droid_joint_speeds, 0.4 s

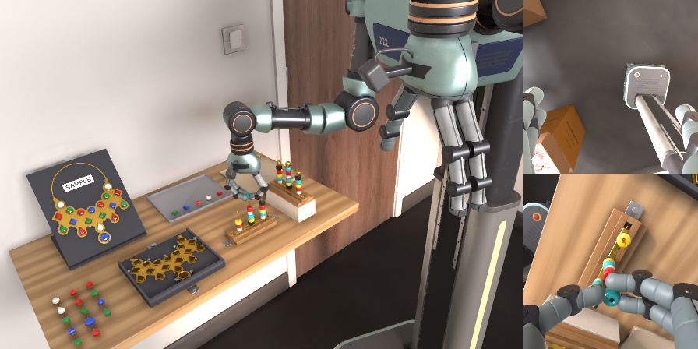R joints 1 -3 101 -3 -102 38, 423 -223 107, 0 0 -100, 78 -63 0, 5, tips 0 -14 129, 12 4 130, -12 13 131. L joints 16 99 129 -73 97 -52, 349 386 495, 0 0 -100, 0 -100 0, 126, tips 0 75 145, 12 -74 147, -12 -74 147. Torso joints 896. Base. Camera 630 745 739, -22 -84 -49, -95 29 -8

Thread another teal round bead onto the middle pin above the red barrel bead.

[0.00, -0.05, 0.00, -0.05, 0.00, -0.01, 1.00, 0.000, 0.000, 0.000, 0.000, 0.000, 0.000, 0.000, 0.000, 0.000, 0.02, -0.05, 0.00, -0.02, 0.05, 0.01, 0.00, 0.000, 0.000, 0.000, 0.000, 0.000, 0.000, 0.000, 0.000, 0.000, 0.000, 0.000, 0.000, 0.000]
